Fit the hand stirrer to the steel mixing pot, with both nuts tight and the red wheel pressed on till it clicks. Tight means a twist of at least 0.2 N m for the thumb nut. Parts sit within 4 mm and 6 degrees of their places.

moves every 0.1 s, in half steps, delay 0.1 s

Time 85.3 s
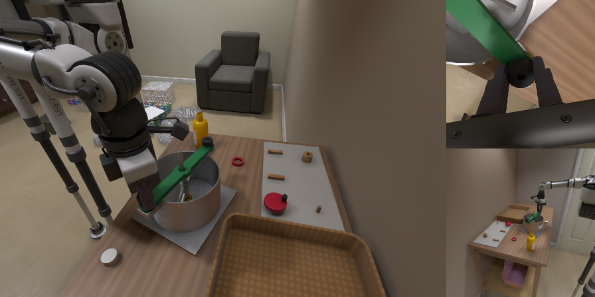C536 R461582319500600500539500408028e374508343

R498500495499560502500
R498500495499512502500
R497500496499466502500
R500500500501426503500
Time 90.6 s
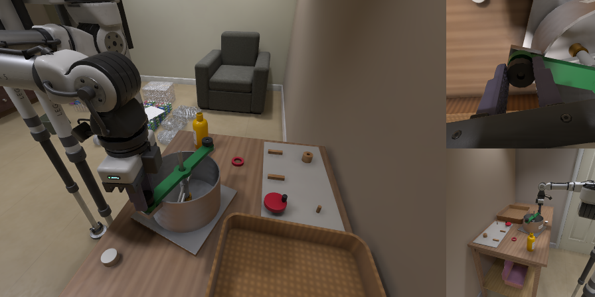C536 R461582319499600500526501597028e373518341

R505498496497614501500
R503498495497612501500e504484500
R503498495497612501500
R503498495497612501500e504480502
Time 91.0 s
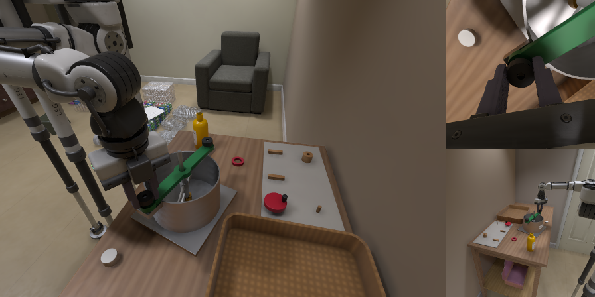C536 R461582319499600500589501546028e373515342

R503498495497612501500
R501498494497612501500
R501498494496614503500e506480501
R501498494498614504500
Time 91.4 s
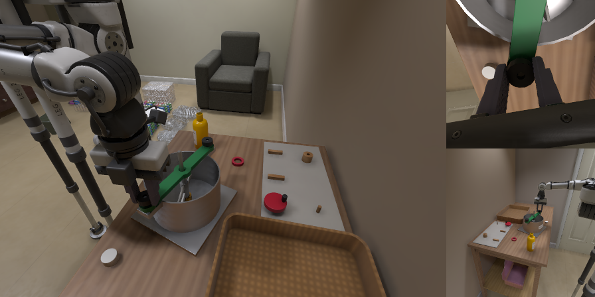C536 R461582319500600500594500465028e374512342

R501498494499612502500e511474501
R501498494499612502500
R500498496499608502510
R500498496499590502500
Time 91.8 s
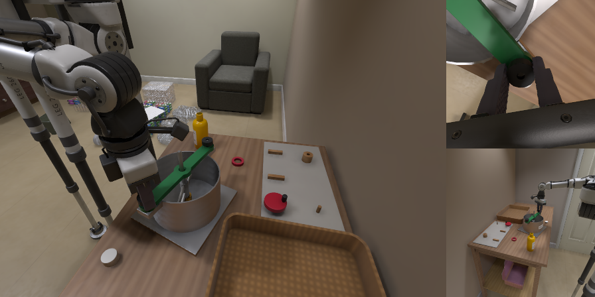C536 R461582319500600500539500408028e374509342

R500498496499562502500e506484501
R500498496499514502500
R499498497499468502500
R498500499501430503500e501506498
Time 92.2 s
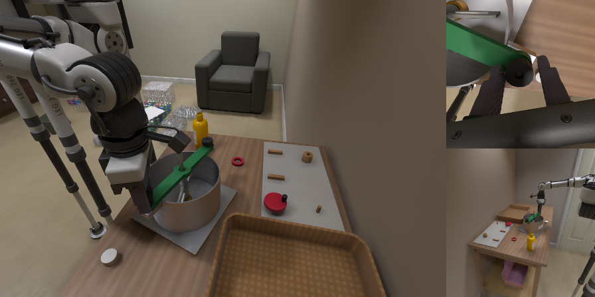C536 R461582318499600499526499404038e375508342

R500500500502406501500
R500500500500396500500e499514497
R500500500500394500500
R500500500500394500500e496516498
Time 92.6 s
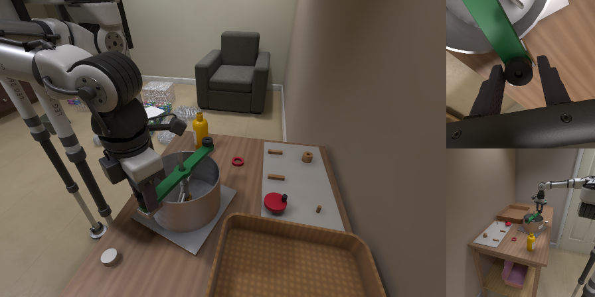C536 R461582318499600499585500447038e374511342

R500500500502394501500
R498500499502394501500e498510499
R500500500500394500500
R500500500500394500500e498510499
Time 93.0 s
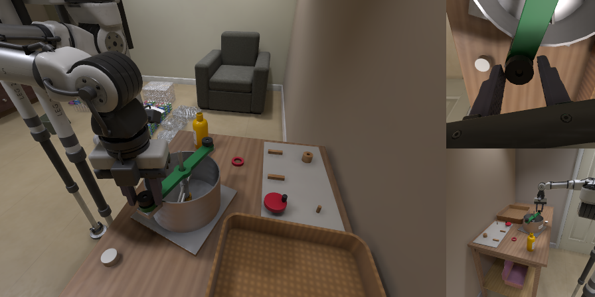C536 R461582318499600499597501523038e374514342

R500500500502394501500
R500500500502394501500e499514497
R500500500501394498500e498510499
R500500500501394498500
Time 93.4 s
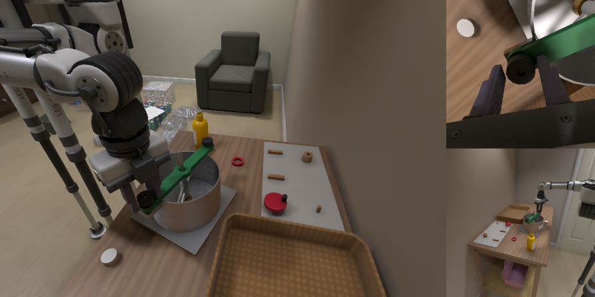C536 R461582318499600499552501586038e374516341

R500502500500394500500e501512498
R500500500500394500500
R500500500500394500500e500504500
R498500499500394500500
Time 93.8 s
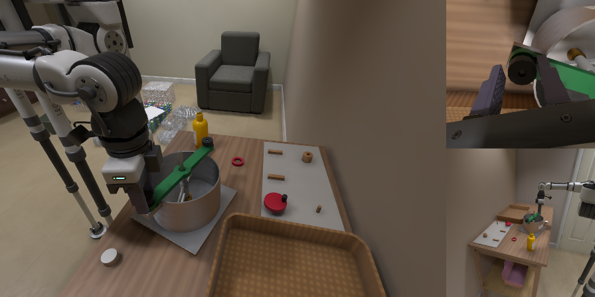C536 R461582318499600499475501597038e373519341

R500500500500394500500e500504500
R500500500502394501500
R500500500502392501500e501510498
R500500500500394500500
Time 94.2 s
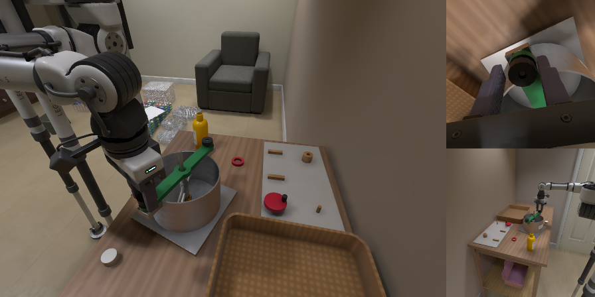C536 R461582318499600500413499549038e373521341

R500500500500394500500e497502501
R500500500500394500500
R500500500500398500462e500502500
R500500500500416500500
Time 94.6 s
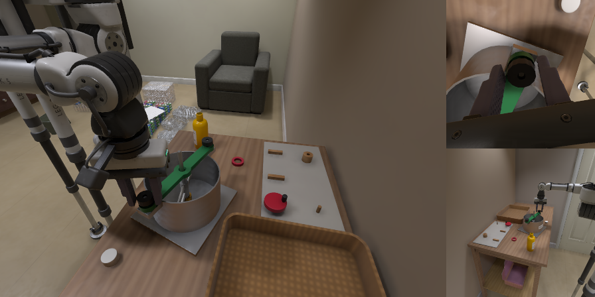C536 R461582318499600499404499474038e373522341

R500500500500438500500
R500500500500468500500
R498500499502490501500
hold
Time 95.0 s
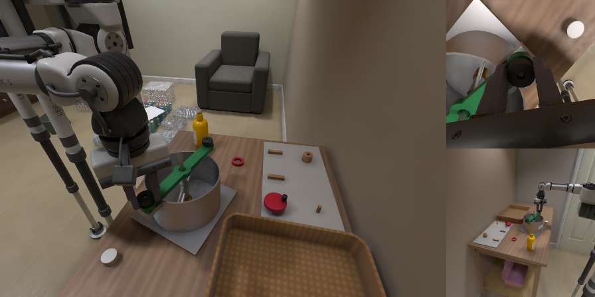C536 R461582318499600499415499447029e373523341

R498500499500500500500
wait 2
R498500499500524500500
R498500499500552500500e500496500
R498500499500578500500
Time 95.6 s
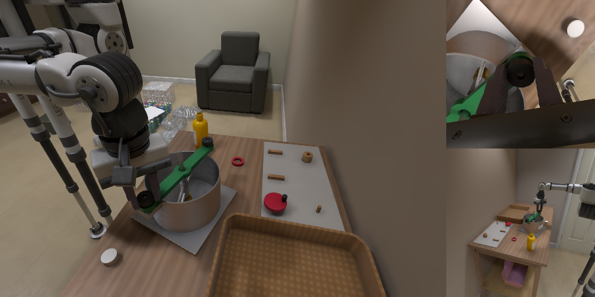C536 R461582318499600499410499457029e373523341

R500500500498596499500e499488502
R500500500498604499500
R500500500500604500500
R500500500500604500500e503492499
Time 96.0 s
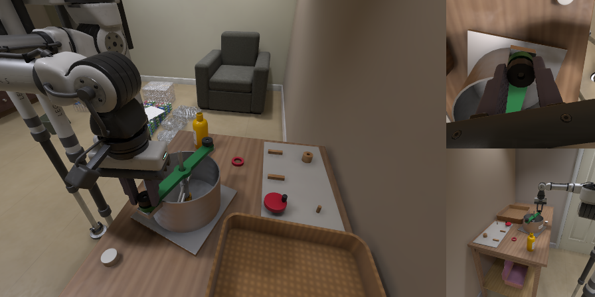C536 R461582318499600500404499527029e373521341

R503500499499604502500
R503500499499604502500e503490499
R503500499497604501500
R504500497498604499500e504488500
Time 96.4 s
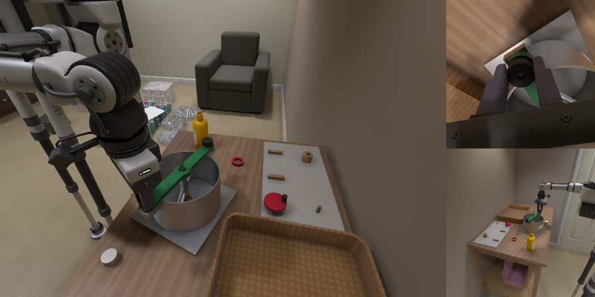C536 R461582318499600500450500587029e373520341

R504500497498606499500
R505500496498606499500e504488500
R505500496498604499500
R505498496497604501500e504486500
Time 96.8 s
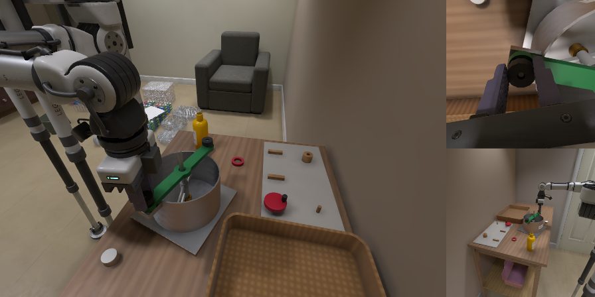C536 R461582319499600500526500597029e373517341

R506498494497606501500
R506498494497606501500e504484500
R504498493496604500500e504486500
R504498493496604500500e502486501
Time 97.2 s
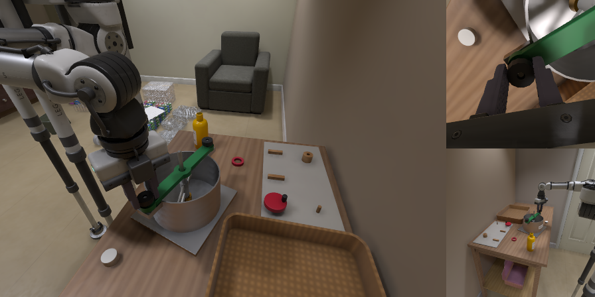C536 R461582319499600501587501550029e374515342

R504498493496602500500e504482502
R502498492497586501500
R502498492497570501500
R501498494497564501500
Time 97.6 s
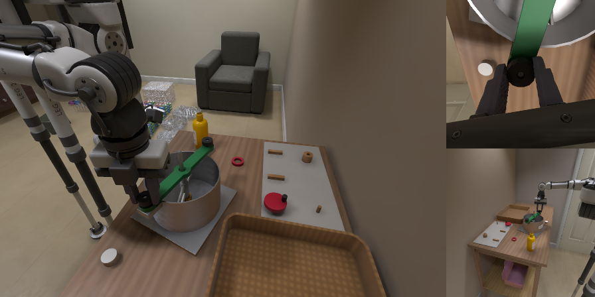C536 R461582319499600500599501485030e374513342

R501498498497560501500e504488500
R502498501499544502500
R504498502500530500500
R500500500500496500500
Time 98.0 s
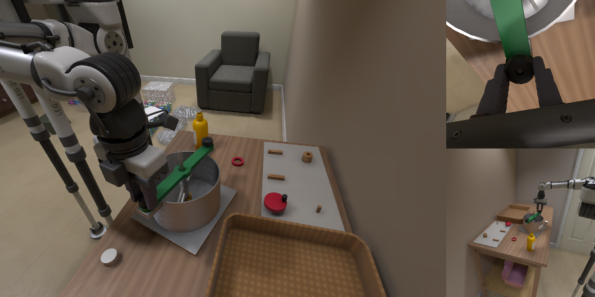C536 R461582318499600499587501451029e374512342

hold
hold
hold
hold
R500500500500510500500
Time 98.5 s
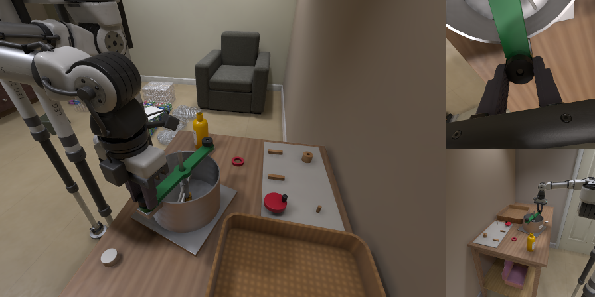C536 R461582318499600499588501453028e374512342

R500500500500522500500
R500500500500522500500
hold
hold
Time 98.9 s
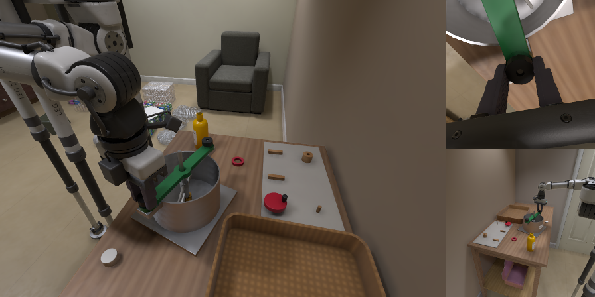C536 R461582318499600499583500445028e374512342

R500500500500504500514
hold
hold
hold
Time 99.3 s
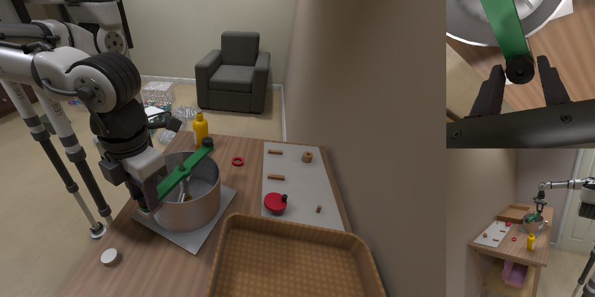C536 R461582318499600499583500444042e374512342

hold
hold
R504486500
R510474503e509480500
R523468508
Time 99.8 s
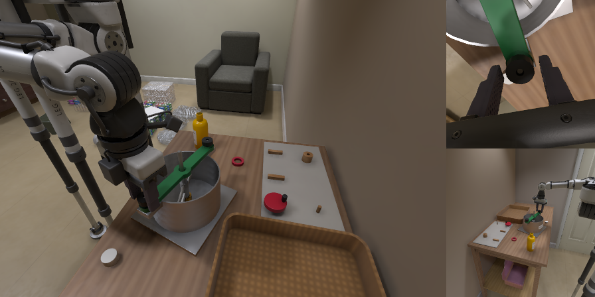C536 R461580318499600499582500443042e375510342

R537468511500500500530
R558472518
R574476523
R586484527
